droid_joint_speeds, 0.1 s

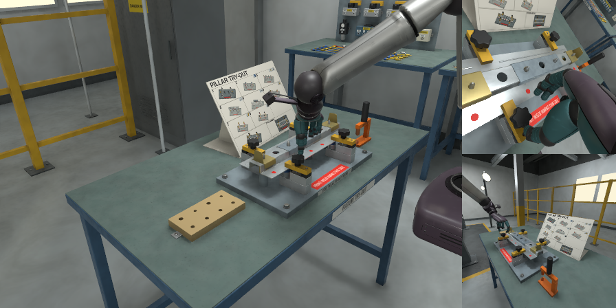R joints -14 21 21 106 -51 65 116, 485 120 139, 0 0 -100, 56 -83 0, 53, tips 15 13 124, 24 81 126, 6 80 125, -10 40 66, -21 39 59. Torso joints 685. Base. Camera -56 916 591, 65 -62 -45, -70 -71 -4

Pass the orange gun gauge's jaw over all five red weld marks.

[0.51, -0.45, -0.15, 0.34, 0.02, -0.65, -0.91, 0.52, -0.002, 0.050, 0.000, -0.001, -0.058, 0.008, 0.000, -0.052, 0.001, 0.000, 0.000, 0.000, 0.000, 0.000, 0.000, 0.000, 0.000, 0.000, 0.00]
